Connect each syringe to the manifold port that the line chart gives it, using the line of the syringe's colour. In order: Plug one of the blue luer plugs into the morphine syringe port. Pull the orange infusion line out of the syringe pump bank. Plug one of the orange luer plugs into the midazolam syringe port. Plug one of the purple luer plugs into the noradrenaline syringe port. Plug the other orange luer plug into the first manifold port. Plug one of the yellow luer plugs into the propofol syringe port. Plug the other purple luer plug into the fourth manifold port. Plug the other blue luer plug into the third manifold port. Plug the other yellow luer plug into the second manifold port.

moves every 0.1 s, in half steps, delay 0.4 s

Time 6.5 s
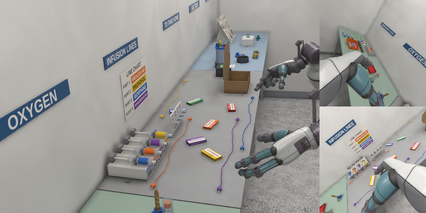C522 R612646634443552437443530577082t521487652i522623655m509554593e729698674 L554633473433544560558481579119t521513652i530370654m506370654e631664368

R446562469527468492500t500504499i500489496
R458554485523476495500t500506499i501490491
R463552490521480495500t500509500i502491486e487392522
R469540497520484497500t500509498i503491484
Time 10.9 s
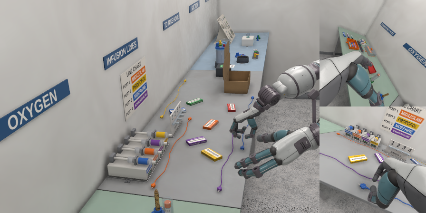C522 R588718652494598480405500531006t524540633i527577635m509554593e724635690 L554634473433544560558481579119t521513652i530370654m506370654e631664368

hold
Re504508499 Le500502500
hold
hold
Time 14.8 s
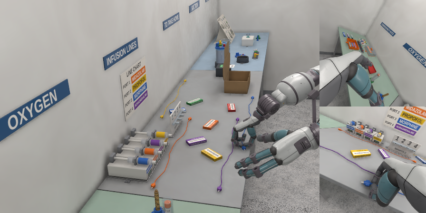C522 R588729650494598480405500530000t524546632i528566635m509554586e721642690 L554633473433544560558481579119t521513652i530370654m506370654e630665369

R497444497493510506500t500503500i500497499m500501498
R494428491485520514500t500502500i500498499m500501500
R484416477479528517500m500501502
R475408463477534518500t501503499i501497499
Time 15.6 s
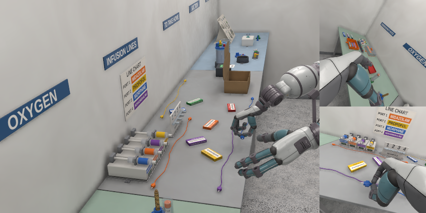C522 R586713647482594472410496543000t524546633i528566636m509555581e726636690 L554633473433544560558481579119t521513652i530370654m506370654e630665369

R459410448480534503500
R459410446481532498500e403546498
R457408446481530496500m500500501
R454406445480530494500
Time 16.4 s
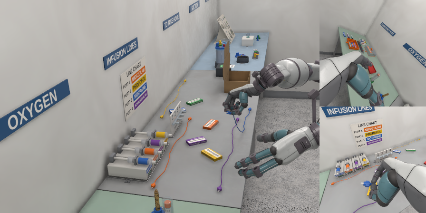C522 R566669623454579460446512584000t524546633i528566636m509555583e700649690 L554633473433544560558481579119t521513652i530370654m506370654e630665369

R436436435482526486500e368450442
R423460434482526486500e386430442
R419504441482526486500e415432450
R421550453482526486500e440454461
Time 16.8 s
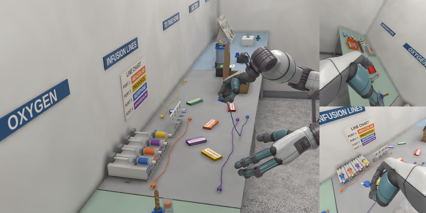C522 R558651613451577459465525590000t524546633i528566636m509555583e669654682 L554633473433544559558482579119t521513652i530370654m506370654e630665369

R429580467482524484500e451490464
R438596480482522484500
R441602483481522482500
R443604484481522480500
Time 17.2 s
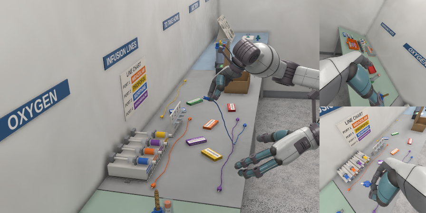C522 R540645597451576458489543590000t524546633i528566636m509555584e644641670 L554633473433544560558481579119t521513652i530370654m506370654e630665369

R445602484481522480500
R447604484481520480500
R445602484481520480500
R445600484480520478500
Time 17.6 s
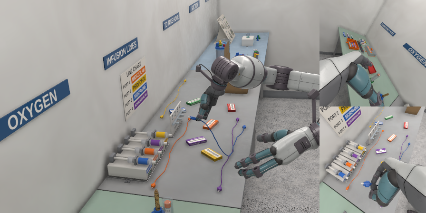C522 R526665592454577455512555583000t524546633i528566636m509555584e633644662 L554633473433544560558482579119t521513652i530370654m506370654e630665369

R442600487482518477500
R439596492482516477500
R436574498485514481500
R436550509489512486500
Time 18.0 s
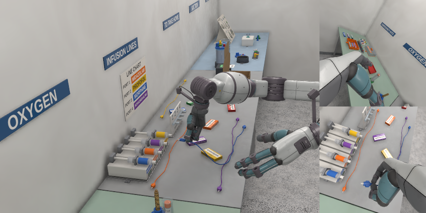C522 R514688588460577450533563570000t524546633i528566636m509555584e624653652 L554633473433544560558481579119t521513652i530370654m506370654e630665369

R445526513
R460514513
R479504509
R493498504
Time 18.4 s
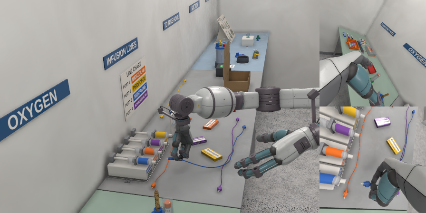C522 R501706587467577445552564557000t524546633i528566636m509555584e614660637 L554633473433544559558481579119t521513652i530370654m506370654e630665369

R499496502
hold
Rt501503499
hold
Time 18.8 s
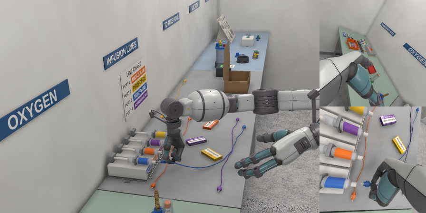C522 R494709589468576444554564556000t524546633i528566636m509555584e608659628 L554633473433544560558481579119t521513652i530370654m506370654e630665369

hold
R498500499500502498500
R493500496499504494500
R490500492498504492500
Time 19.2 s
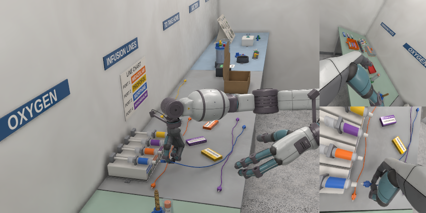C522 R494709589467576444553564556000t524546633i528566636m509555584e608659628 L554633473433544560558481579119t521513652i530370654m506370654e631665369

R490500492498504492500
R493502496
R496500499500502498500
R497500503
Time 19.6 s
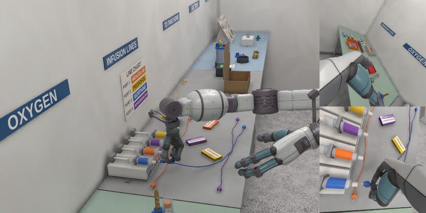C522 R493709588468577444556563554000t524546633i528566636m509555584e607658627 L554633473433544560558481579119t521513652i530370654m506370654e631665369

hold
hold
hold
R500500498
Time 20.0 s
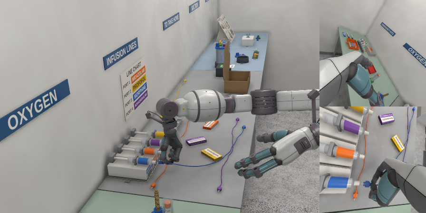C522 R492709587470577444559561553000t524546633i528566636m509555584e604657622 L554633473433544560558481579119t521513652i530370654m506370654e631665369

R498500499500500498500
R494500501
R490500502
R488500503
R488500503
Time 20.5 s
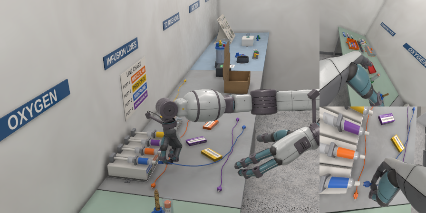C522 R491709587470577444559561553000t524546633i528566636m509555584e604657621 L554633473433544560558481579119t521513652i530370654m506370654e631665369

R493500504
Rt502504498m500500499
Ri500496498m500500497
Rt503505498i501495498
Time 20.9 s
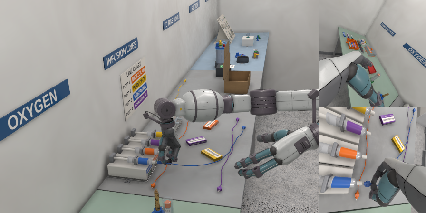C522 R490709588470577444559561553000t523546633i528566636m509555584e602656618 L554633473433544560558481579119t521513652i530370654m506370654e631665369

R497502503t503506497i501494497m500501497
R491504506501496504500m500501498
R488506509502492510500
R487506513499490513500m500500499
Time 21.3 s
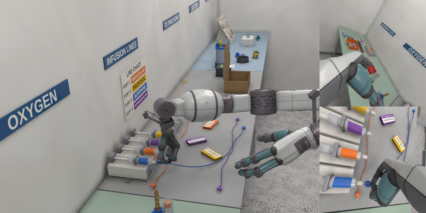C522 R489709588470577444559561553000t522547633i528566635m509555582e602655617 L554633473433544560558481579119t521513652i530370654m506370654e631665369

R485506516491492512500
R483506514484496512500
R482504512479500509500
R482504512475500508500
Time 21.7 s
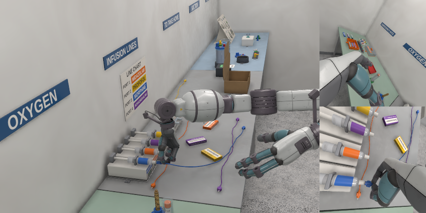C522 R488710588469576443554563555000t521547633i528566635m509556579e602656618 L554633473433544560558481579119t521513652i530370654m506370654e631665369

R480504511476500510500
R483506508477500507500
R484502510481500506500
R488502509489500505500
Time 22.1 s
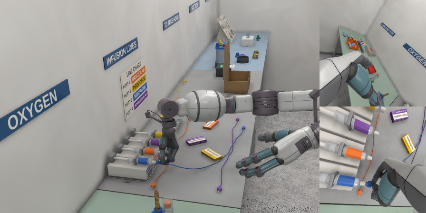C522 R487710589465566434548573548000t518548632i528566636m509556579e605659623 L555633473433544560558481579119t521513652i530370654m506370654e631665369

R495502505
R501502504
R508502500
R510500500
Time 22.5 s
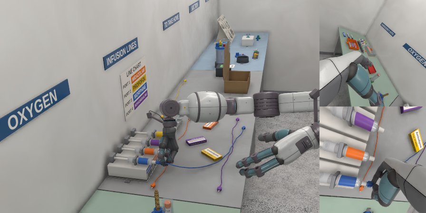C522 R486710589463554424544582537000t518548633i528567636m509556579e608663626 L555633473433544560558481579119t521513652i530370654m506370654e631665369

R510500500
hold
hold
hold
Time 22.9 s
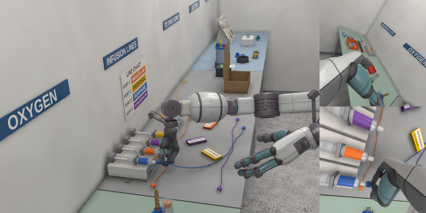C522 R487710589462553424544582536000t521546633i528565635m509556579e610665630 L554633473433544560558481579119t521513652i530370654m506370654e631665369

R500498500
hold
hold
hold
R500500500
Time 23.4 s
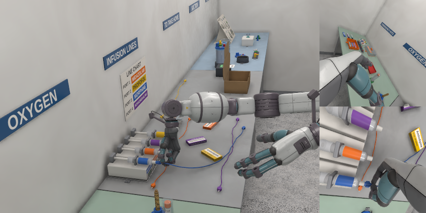C522 R488710589463553424544582536000t523545634i528565635m509556579e611665631 L554633473433544560558481579119t521513652i530370654m506370654e631665369

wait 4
Rt501504498i500500499m500499503
Rt501498499i499507500m500498509
Rt501494499i498511500m500500510
Ri498512501m500501509
Rt501495500i499507500m500500503
Rt500498500i500502500m500500503
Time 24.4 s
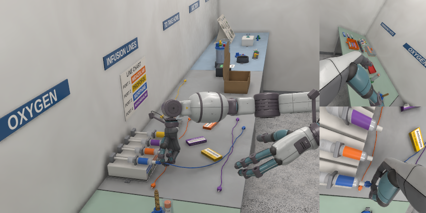C522 R488710589463553424544582536000t523546634i528565635m509555580e610665630 L554633473433544560558481579119t521513652i530370654m506370654e631665369

Rm500500502
Rm500500503
hold
R502498501
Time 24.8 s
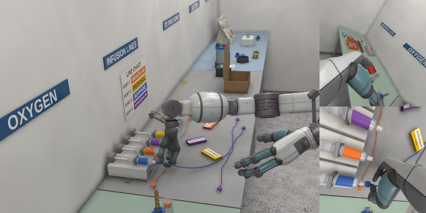C522 R488710589463553424544582536006t524539633i526577635m509554590e610665630 L554633473433544560558481579119t521513652i530370654m506370654e631665369

R512492509
R525484519
R535476529504500501500
R547470532511496504500
R562464529525492511500
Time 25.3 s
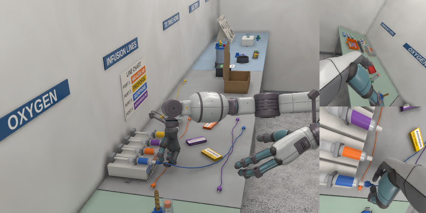C522 R488710589463553424544582536006t524539633i527577635m509554593e611665631 L554633473433544560558481579119t521513652i530370654m506370654e631665369

R575462524537488516500
R587460519542484521500
R591462520540480523500
R586466535537478526500
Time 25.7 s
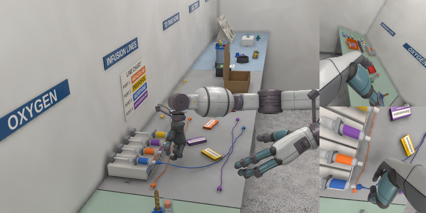C522 R497704595462557427541581542006t524539633i527577635m509554593e617665640 L554633473433544560558481579119t521513652i530370654m506370654e631665369

R579470558533474527500
R564478580531470526500
R547484596529468526500
R530492604526466525500
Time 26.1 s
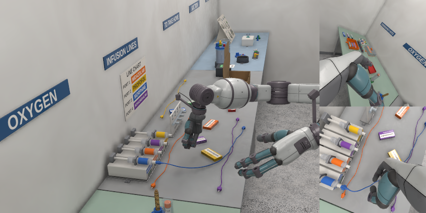C522 R516696601458570443521569569006t524539633i527577635m509554593e632661658 L554633473433544560558481579119t521513652i530370654m506370654e631665368

R519496609526466525500
R507502611526464523500
R499506611528464522500
R484510608527464520500
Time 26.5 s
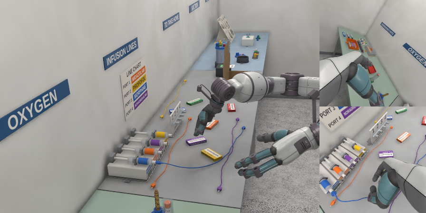C522 R528692620455574450491552585006t524539633i527577635m509554593e653658674 L554633473433544560558481579119t521513652i530370654m506370654e631665368

R470518601529462518500e534494513
R451526589530462514500e502496501
R438530578531464509500e477506491
R431532565534466506500
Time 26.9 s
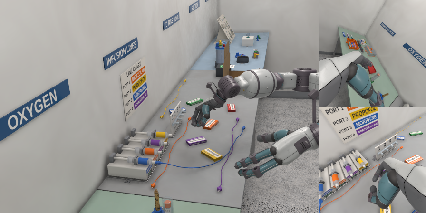C522 R529693644456577454460529587006t524539633i527577635m509554593e672656683 L554633473433544560558481579119t521513652i530370654m506370654e631665369

R430538553537468502500
R434544542541470499500
R442548532540474497500
R459550518538480495500
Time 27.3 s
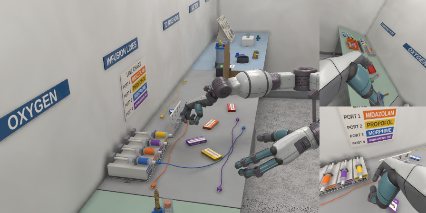C522 R519698663463584460434507575006t524539633i527577635m509554593e673655683 L554633473433544560558481579119t521513652i530370654m506370654e631665369

R477546507532486495500
R490542500522492497500
R495534497512496499500
R500520498
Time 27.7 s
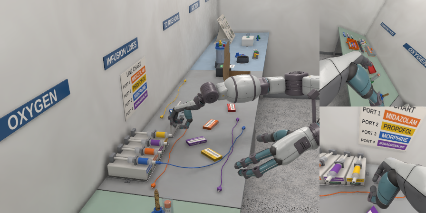C522 R508707672471593476420491559006t524539633i527577635m509554593e661658678 L554633473433544560558481579119t521513652i530370654m506370654e630665369

R500506500
hold
hold
R498508500497498497500
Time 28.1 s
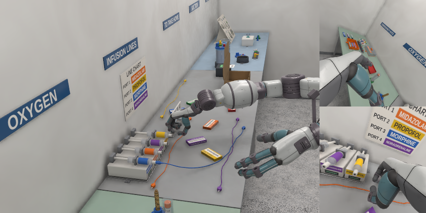C522 R505717673476597491415483550006t524539633i527577635m509554593e656661675 L554633473433544560558481579119t521513652i530370654m506370654e631665369

R494520501496494491500
R490536502492492483500
R488546501489490480500
R493538504490492484500
R496526507493496489500
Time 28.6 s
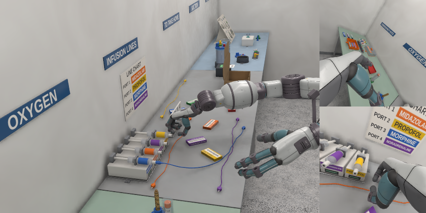C522 R505718673476597490415484550006t524539633i527577635m509554593e656661675 L554633473433544560558481579119t521513652i530370654m506370654e631665369

R499518506
R502516508
R502514508
R501512506
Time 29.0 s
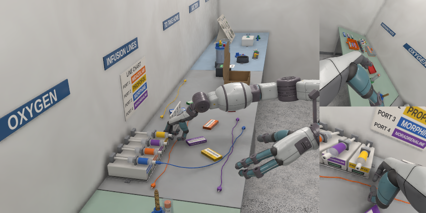C522 R503726672489598483410497544006t524539633i527577635m509554593e649662670 L554633473433544560558481579119t521513652i530370654m506370654e631665369

R501510506
Rm499500500
hold
Rt500500501
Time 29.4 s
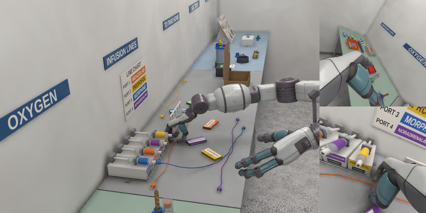C522 R503729672490598484410498544006t524539633i527577635m509554593e647663669 L554633473433544560558481579119t521513652i530370654m506370654e631665369

Rt500501501i500499500
Rt500504500i500495500m501500500
hold
R500504508t500504500i500495500
Rt500503501i501495500
Ri501495500
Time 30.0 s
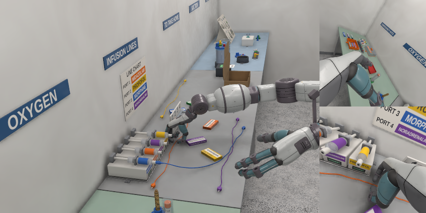C522 R503729672491598484410499544005t524540633i527576635m508554593e647663669 L554633473433544560558481579119t521513652i530370654m506370654e631665369

Rt500503501i501495500
Rt500503500i500496500
Rt500503500
Rt500503501i500498500
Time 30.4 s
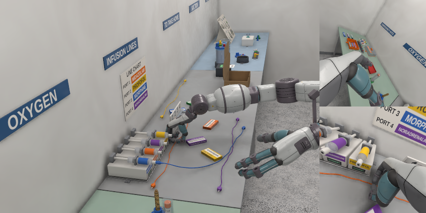C522 R503729672490598484410498544000t524545633i527570635m509554593e647664669 L554633473433544560558481579119t521513652i530370654m506370654e631665369

R502504508t500504500i501496499
hold
Rt500499500i500499500
R499502502500500500500t500501499i500497498m500500499
R501498504498500499500t500504498i500495497m500500496
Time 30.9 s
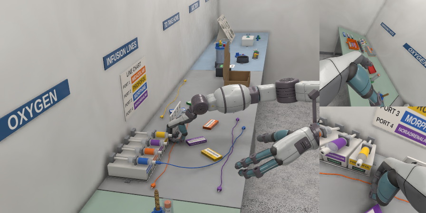C522 R503729672490598484410498544000t524548633i528566636m509554593e647664669 L554633473433544560558481579119t521513652i530370654m506370654e631665369

R503490503494502499500t500506498i501494497
R511476502494502499500m500500496
R516462498m500500496
R516466496m500500496
R512480497m500500496
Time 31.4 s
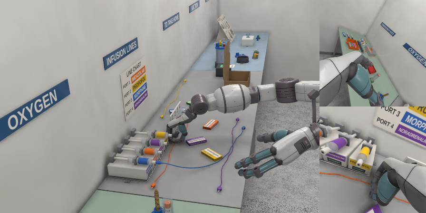C522 R503729672491598484410499543000t524548633i528565636m509554592e647663669 L554633473433544560558481579119t521513652i530370654m506370654e631665369

R506494499t500504498i501495497m500500496
R502498500t500503499i501497498m500500496
hold
Rm500501500
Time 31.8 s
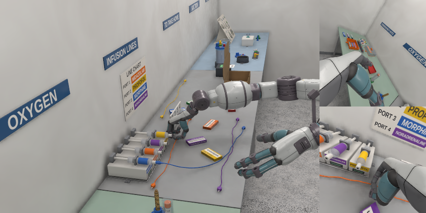C522 R506723672491598482410500544000t524549634i528565636m509555586e650661672 L554633473433544560558481579119t521513652i530370654m506370654e631665369

Rm500500501
Rm500500502
R508494498t500502498
R525482492
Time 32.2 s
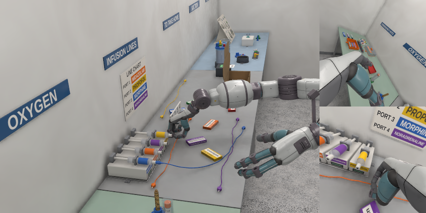C522 R507722672491598481410500544000t524549634i528565636m509555582e651661672 L554633473433544560558481579119t521513652i530370654m506370654e631665369

R541468491500502508500
R552458492500504525500
R561446490498504537500t500503499i500496498
R569432486495504542500t500504498m500500499
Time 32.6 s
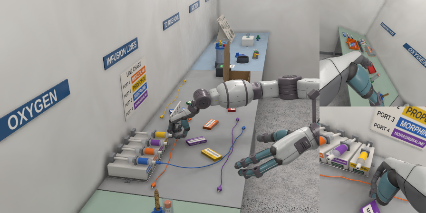C522 R507722671491598481410500544000t525549634i528565636m509555583e652660673 L554633473433544560558481579119t521513652i530370654m506370654e631665369

R572420483495504542500t500505498i501495497m500500497
R574414481496502536500
R577418486498500525500t500506497i501494496m500501497
R584428499500500516500m500501498
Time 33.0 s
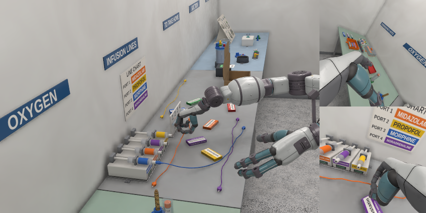C522 R517713669475595482413485546000t525548633i528565636m509555584e669658681 L554633473433544560558481579119t521513652i530370654m506370654e631665369

R589458520500498508500m500501498
R590498543499496504500
R581536559500496500500
R567562569501496494500
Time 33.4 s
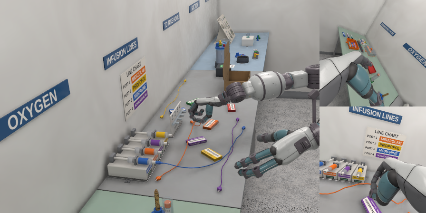C522 R530696666452586482420465549000t525548633i528565636m509555581e694653689 L554633473433544560558481579119t521513652i530370654m506370654e631665369

R553574570499496488500t500505498i501494497
R545578570500494482500t500504498i501495497
R542576564502494475500m500500501
R536568557503492470500
